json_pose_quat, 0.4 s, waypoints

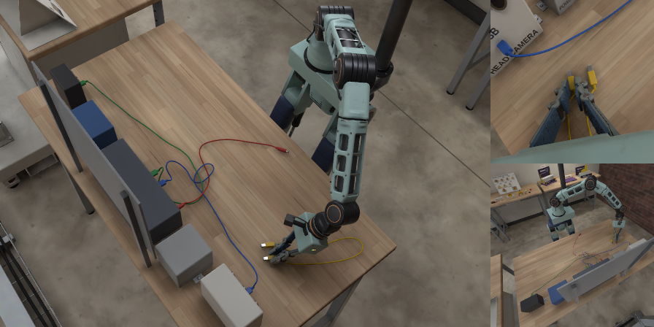R 552 398 26, 46 -27 -85, -49 -87 0, 12. Base. Camera 1011 785 1451, -34 -41 -85, -79 61 3
{"arm": {"position": [0.552, 0.398, 0.026], "rotation": [0.072, 0.929, -0.245, 0.268], "gripper": 0.012}, "base": [0.000, 0.000, 0.000]}

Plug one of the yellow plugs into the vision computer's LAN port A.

{"arm": {"position": [0.556, 0.365, 0.064], "rotation": [0.053, 0.930, -0.246, 0.267], "gripper": 0.000}}
